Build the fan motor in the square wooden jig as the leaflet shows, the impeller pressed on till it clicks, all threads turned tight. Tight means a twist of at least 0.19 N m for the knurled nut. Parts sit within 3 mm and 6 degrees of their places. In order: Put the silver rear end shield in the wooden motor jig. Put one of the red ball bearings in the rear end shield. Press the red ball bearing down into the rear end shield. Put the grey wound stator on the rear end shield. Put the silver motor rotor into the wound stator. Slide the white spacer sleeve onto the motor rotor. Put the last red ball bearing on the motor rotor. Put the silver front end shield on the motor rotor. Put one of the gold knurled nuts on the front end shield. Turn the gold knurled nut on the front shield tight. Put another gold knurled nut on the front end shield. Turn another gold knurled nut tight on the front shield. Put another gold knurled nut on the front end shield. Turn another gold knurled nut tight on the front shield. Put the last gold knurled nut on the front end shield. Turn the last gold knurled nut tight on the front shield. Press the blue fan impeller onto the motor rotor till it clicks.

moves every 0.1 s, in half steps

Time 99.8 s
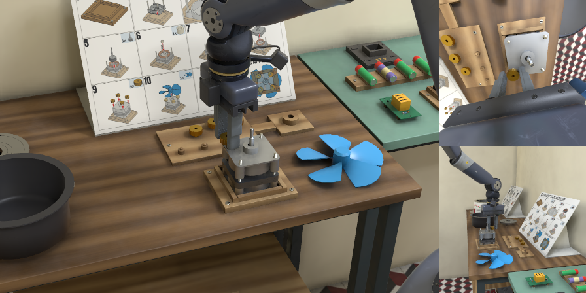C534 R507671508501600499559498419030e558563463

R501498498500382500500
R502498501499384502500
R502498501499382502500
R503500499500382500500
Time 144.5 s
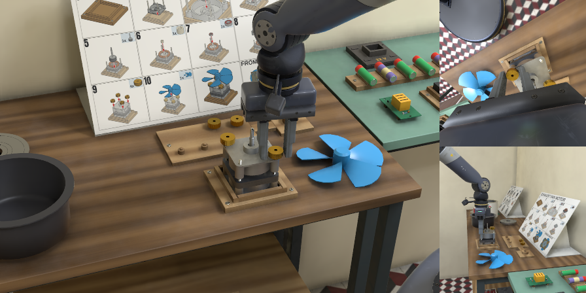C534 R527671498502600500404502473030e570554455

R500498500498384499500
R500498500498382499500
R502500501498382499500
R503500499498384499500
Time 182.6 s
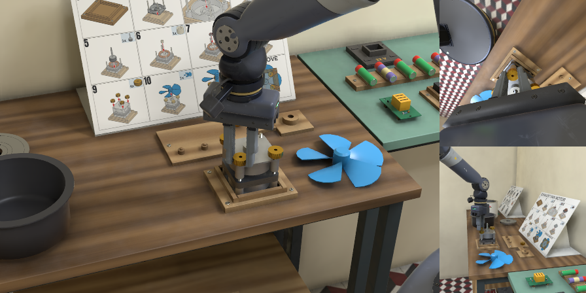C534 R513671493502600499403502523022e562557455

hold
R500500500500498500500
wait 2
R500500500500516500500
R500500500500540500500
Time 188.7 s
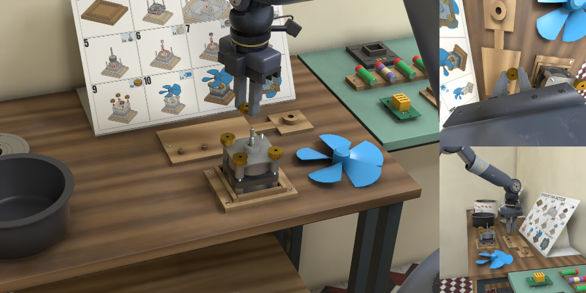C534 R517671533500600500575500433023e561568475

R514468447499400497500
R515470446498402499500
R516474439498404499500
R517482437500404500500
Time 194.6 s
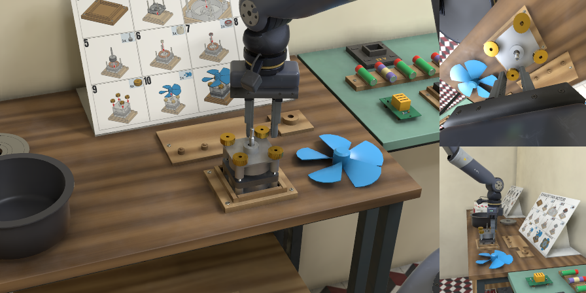C534 R522671513501600499400501491030e566560464

R501498498500386500500
R501498498500382500500
R501500498498380499500
R502500501498384499500
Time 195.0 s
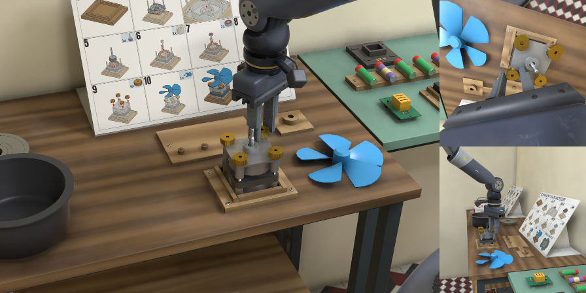C534 R522671513502600499445500416030e566559464

R502500501499384502500
R503498499499384502500
R501498498500382500500
R500498500500384500500
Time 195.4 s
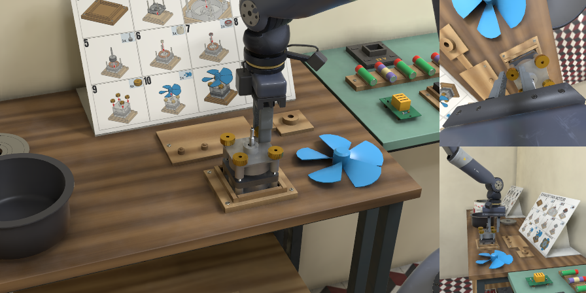C534 R522670513501600499530499405030e566559464

R502500501500380500500
R503500499498382499500
R501498498498384499500
R500498500499384502500
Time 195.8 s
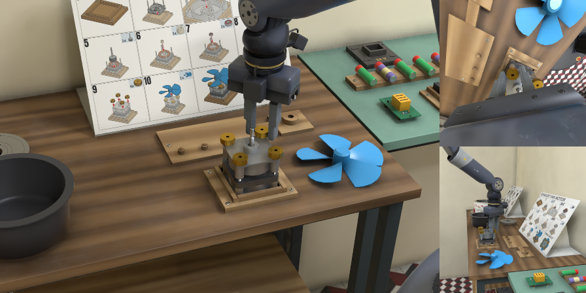C534 R522670513502600499593498464030e566560464

R502498501499386502500
R503500499500384500500
R501500498500392500500
R500498500500432500500
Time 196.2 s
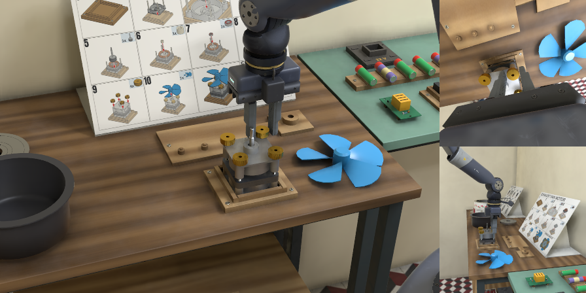C534 R522670513502600499590499543030e566559464

R502498501500476500500
hold
hold
R501500498500550500470
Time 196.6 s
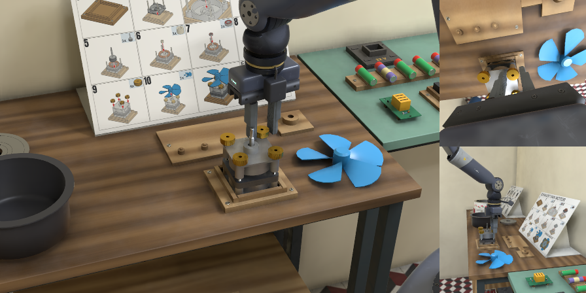C534 R522670513502600499590499543030e566559464

R501500498500600500500
R500498500502616501500
R500498500502616501500
R500498500500616500500
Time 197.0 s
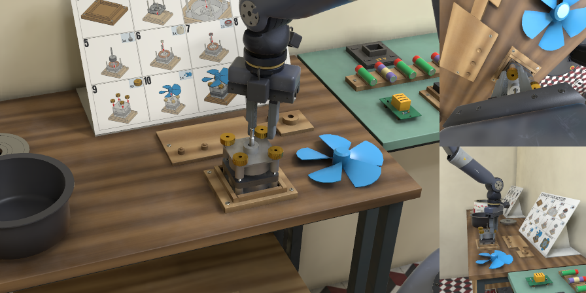C534 R522671513501600499591498458023e566559464

R502498501500618500500
R502498501502616501500
R503498499503616499500
R503498499501616498500
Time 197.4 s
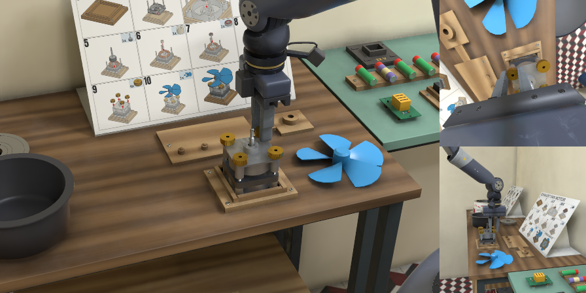C534 R522671513502600499524499403023e566559464

R503498499500618500500
R501498498502616501500
R501498498503618499500
R501498498501618498500
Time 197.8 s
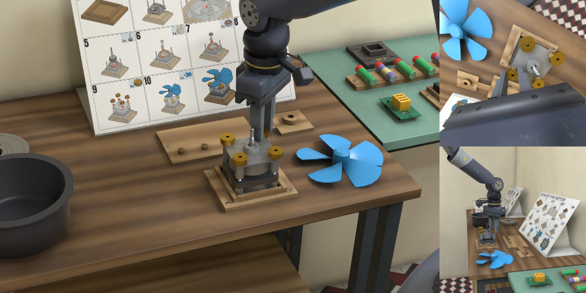C534 R522671513502600499439500420023e566559464

R501500498500618500500
R501500498502616501500
R501500498502618501500
R501500498500618500500
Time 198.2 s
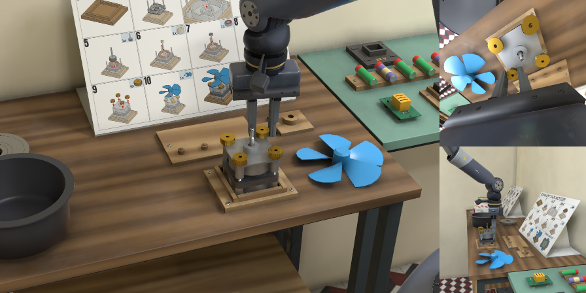C534 R522671513501600499400501497023e566559464

R501498498500618500500
R501498498500620500500
R501500498500616500500
R501498498500618500500
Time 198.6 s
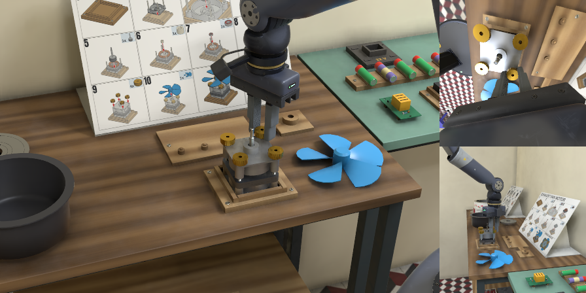C534 R522671513501600499435502576023e566559464

R501498498501618498500
R501498498501616498500
R501500498502616501500
R500500500502620501500
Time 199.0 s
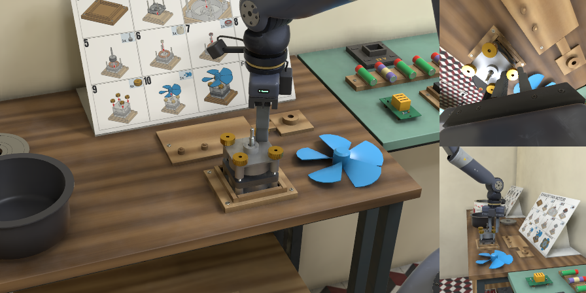C534 R522671513501600499519501598023e566560464

R500498500502600501510
R500498500500516500507
R500500500500430500500
R501500498500392500500
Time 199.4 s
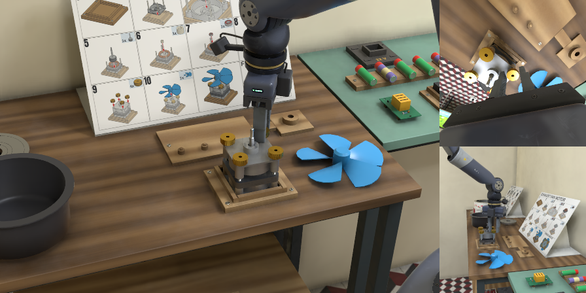C534 R522671513501600499512501599030e566560464

R501498498500384500500
R503498499500384500500
R502500501497384501500
R502500501497382501500
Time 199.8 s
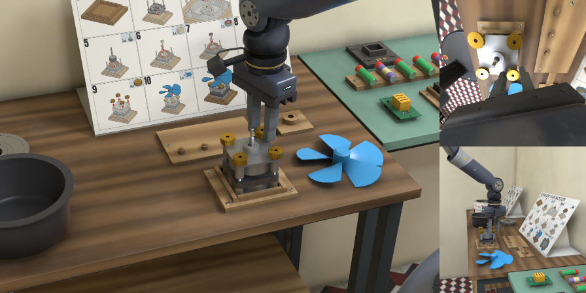C534 R522671513501600499431502572030e566560464

R502498501500384500500
R501498498500382500500
R501500498498384499500
R503500499497382501500
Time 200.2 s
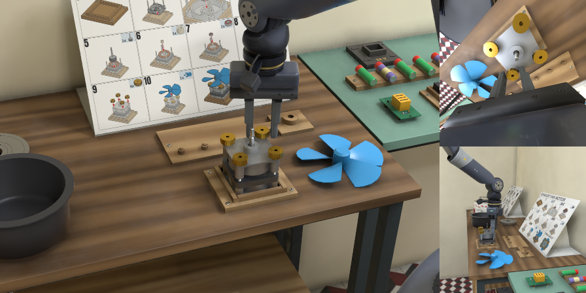C534 R522671513502600499400502491030e565560464

R502498501499384502500
R500498500500382500500
R501498498500382500500
R503500499498382499500
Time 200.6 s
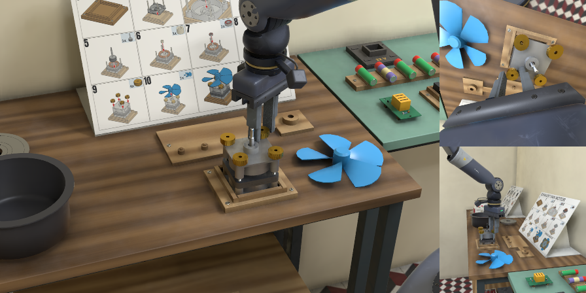C534 R522671513501600499444500417030e566559464

R502500501498384499500
R500500500499382502500
R501498498499382502500
R503498499500384500500
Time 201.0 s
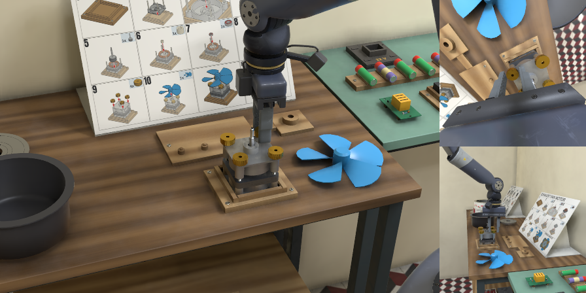C534 R522671513501600499529499404030e566559464

R502498501500382500500
R500498500498382499500
R501500498498382499500
R503500499499384502500
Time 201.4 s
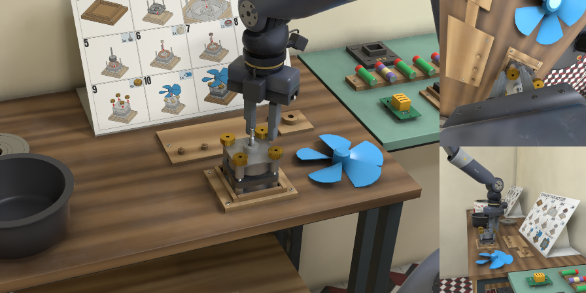C534 R522671513502600499593498463030e565560464

R502498501499382502500
R500498500500384500500
R501500498500390500500
R503500499500432500500
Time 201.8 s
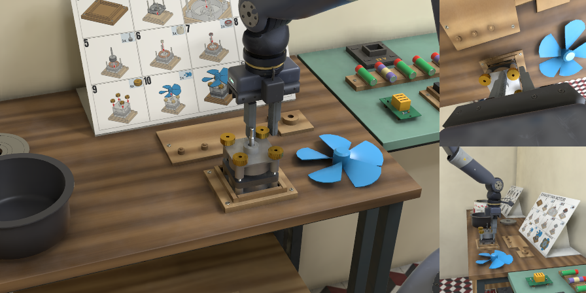C534 R522671513502600499590499543030e565560464

hold
hold
hold
R500498500500550500470
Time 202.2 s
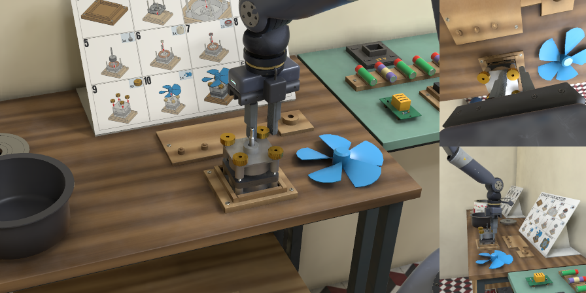C534 R522671513502600499591499541029e566559464

R500498500500598500500
R501500498502614501500
R501500498502618501500
R501500498500616500500
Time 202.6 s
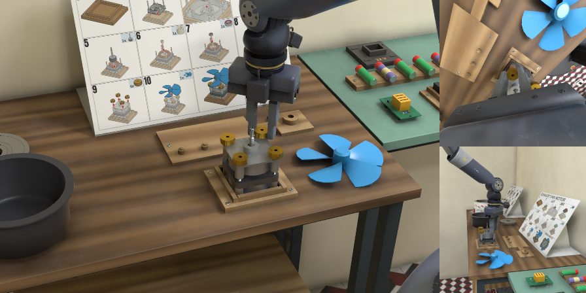C534 R522671513501600499591498458023e566559464

R501500498500616500500
R501500498500618500500
R501500498500618500500
R501500498500616500500
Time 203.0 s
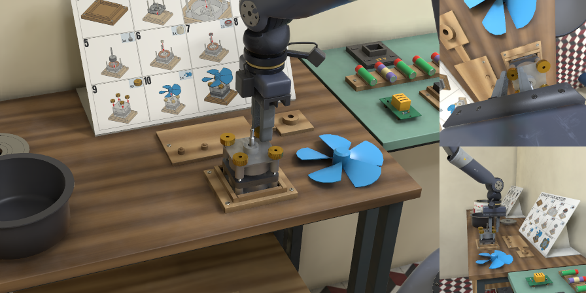C534 R522671513501600499525499403023e566560464

R501500498502618501500
R501500498503618499500
R501500498500616500500
R500500500500616500500
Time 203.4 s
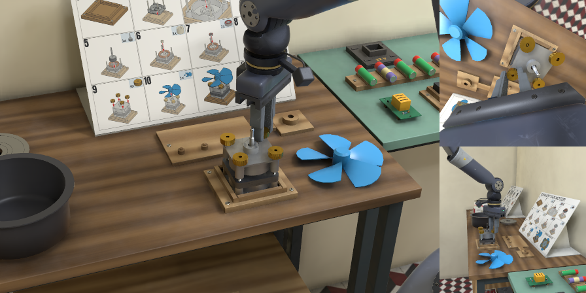C534 R522671513501600499440500420023e566559464

R500500500500616500500
R501500498502616501500
R501500498502620501500
R501500498500618500500
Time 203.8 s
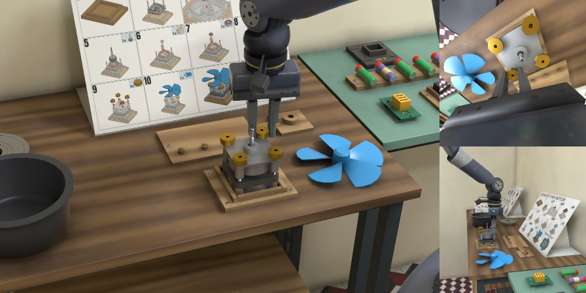C534 R522671513501600499400501497022e566559464

R501500498500618500500
R501500498501618498500
R501500498501618498500
R501500498501618498500
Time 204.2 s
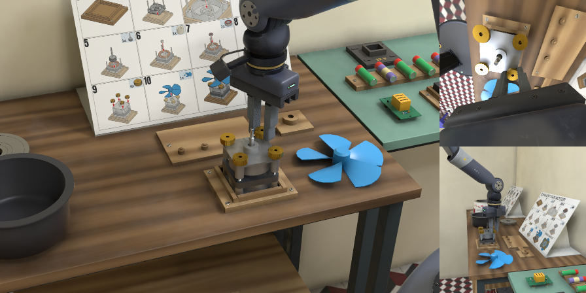C534 R522671513501600499435502576022e566560464

R501500498502616501500
R501500498502618501500
R501500498500618500500
R501500498501616498500
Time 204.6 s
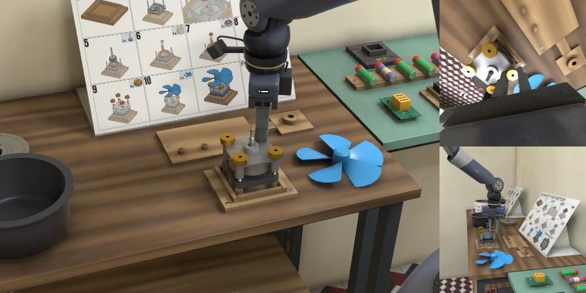C534 R522671513501600499518501598022e566560464

R501500498501600498510
R501500498500518500508
R500498500500430500500
R502498501500390500500
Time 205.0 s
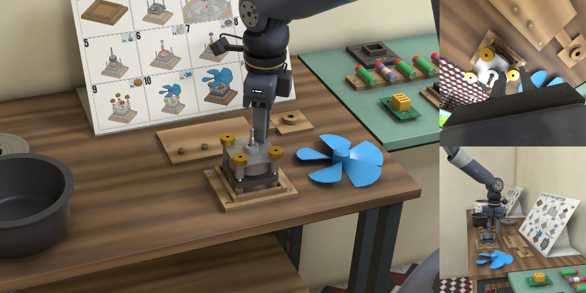C534 R522671513502600499512501599030e565560464

R502498501500382500500
R503498499500382500500
R503498499499384502500
R500500500497382501500
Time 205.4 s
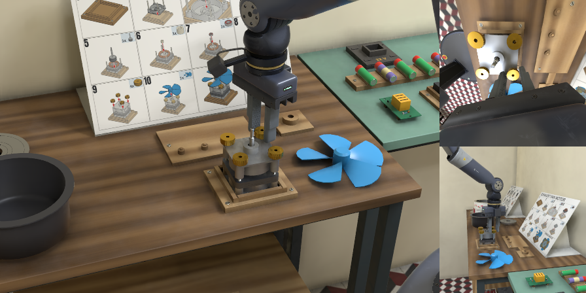C534 R522671513501600499430501572030e566559464

R500500500498382499500
R501500498500382500500
R503498499499384502500
R502498501498384499500
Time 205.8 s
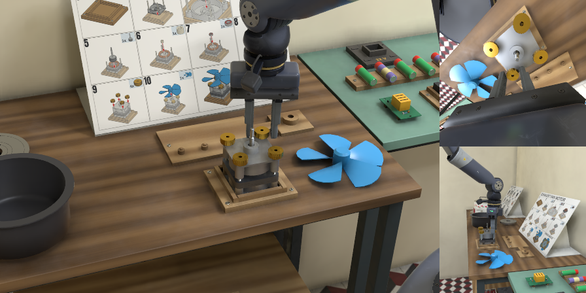C534 R522671513501600499400501491030e566559464

R502500501498384499500
R501500498499382502500
R503498499499382502500
R502498501500384500500
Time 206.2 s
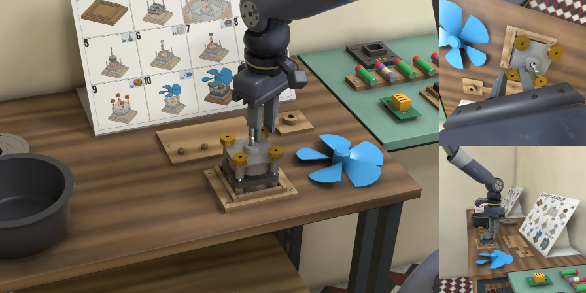C534 R522671513501600499445500417030e566559464

R500500500500384500500
R501500498500382500500
R503498499498384499500
R502498501498384499500
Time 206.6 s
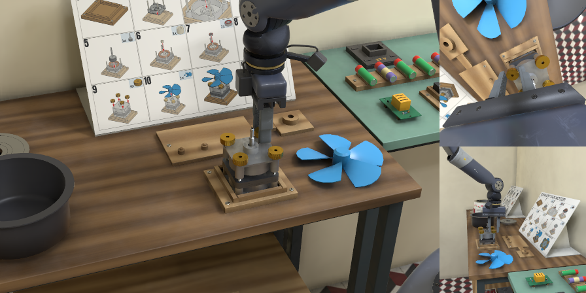C534 R522671513502600499530498405030e566560464

R500500500500382500500
R501500498499382502500
R503498499499382502500
R502498501500384500500
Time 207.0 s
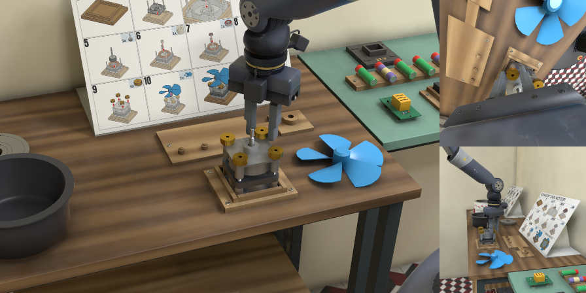C534 R522671513501600499593499463030e566560464

R500498500500382500500
R501500498498382499500
R503500499498392499500
R502498501499432502500
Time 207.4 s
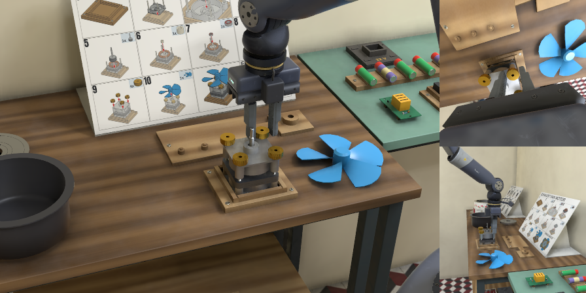C534 R522671513502600499590499543030e565560464

hold
hold
R501500498500500500500
hold
R501500498500508500470
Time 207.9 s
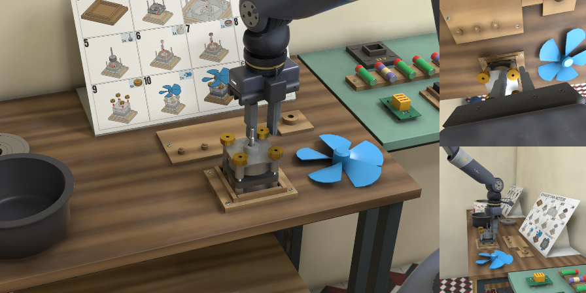C534 R522671513501600499589499547030e566560464

R503500499500550500500
R502498501501594498500
R500498500503614499500
R500498500502618501500
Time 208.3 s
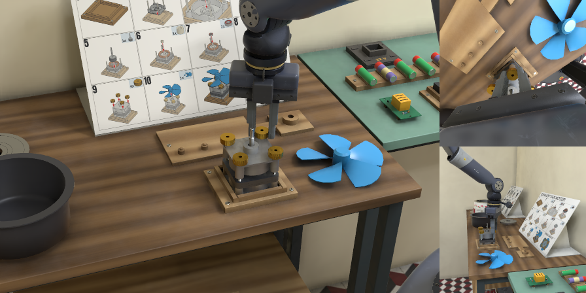C534 R522671513501600499598499479022e566560464

R500498500500618500500
R501498498501618498500
R503498499501614498500
R503498499500616500500
